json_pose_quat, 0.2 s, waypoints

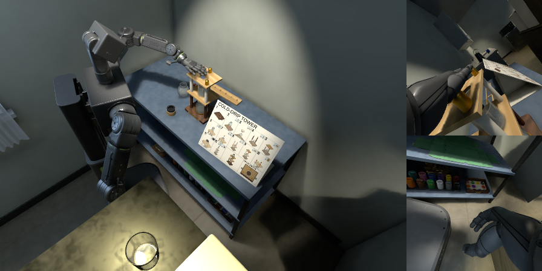R 53 -295 476, -18 36 -91, 91 -28 -30, 34, tips 12 16 105, 20 63 105, 6 62 105, -8 34 55, -18 33 50. L 527 120 1060, 22 -41 -88, -43 77 -47, 24, tips 46 -87 62, 22 -120 82, 3 -128 85, -15 -121 81, -34 -103 71. Base. Camera 47 -923 1952, 30 55 -78, 90 -43 4
{"right": {"position": [0.053, -0.295, 0.476], "rotation": [0.205, -0.801, -0.562, -0.030], "gripper": 0.034, "thumb": [0.012, 0.016, 0.105], "index": [0.020, 0.063, 0.105], "middle": [0.006, 0.062, 0.105], "ring": [-0.008, 0.034, 0.055], "little": [-0.018, 0.033, 0.050]}, "left": {"position": [0.527, 0.120, 1.060], "rotation": [0.059, -0.244, 0.939, -0.234], "gripper": 0.024, "thumb": [0.046, -0.087, 0.062], "index": [0.022, -0.120, 0.082], "middle": [0.003, -0.128, 0.085], "ring": [-0.015, -0.121, 0.081], "little": [-0.034, -0.103, 0.071]}, "base": [0.000, 0.000, 0.000]}

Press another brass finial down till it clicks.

{"right": {"index": [0.020, 0.062, 0.105], "ring": [-0.008, 0.033, 0.056], "little": [-0.017, 0.033, 0.050]}, "left": {"position": [0.527, 0.120, 1.045], "thumb": [0.047, -0.087, 0.062], "index": [0.022, -0.121, 0.081], "little": [-0.034, -0.103, 0.072]}}
